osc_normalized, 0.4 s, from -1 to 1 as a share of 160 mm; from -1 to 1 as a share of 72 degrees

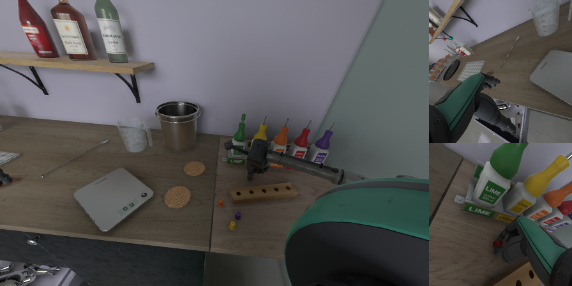R 385 -464 17, 0 0 -100, 43 -90 0, 4, tips 15 32 124, 16 59 126, 6 44 74, -10 40 66, -22 39 60. L 572 207 153, 0 0 -100, -100 0 0, 96, tips 15 12 123, 21 -106 124, 4 -106 125, -13 -107 122, -28 -104 102. Base. Head -36 29. Camera 122 -53 473, 66 -51 -56, -58 -81 6

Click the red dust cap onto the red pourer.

[0.001, -0.001, 0.148, 0.000, 0.000, 0.000, 1.00, 0.006, 0.045, -0.014, 0.003, -0.035, -0.015, 0.005, 0.001, -0.028, 0.000, 0.000, -0.031, 0.006, 0.006, -0.027, 0.000, 0.000, 0.000, 0.000, 0.000, 0.000, -1.00, 0.000, 0.000, 0.000, 0.000, 0.000, 0.000, 0.000, 0.000, 0.000, 0.000, 0.000, 0.000, 0.000, 0.000, 0.000, 0.000, 0.000, 0.000, 0.000, 0.000]
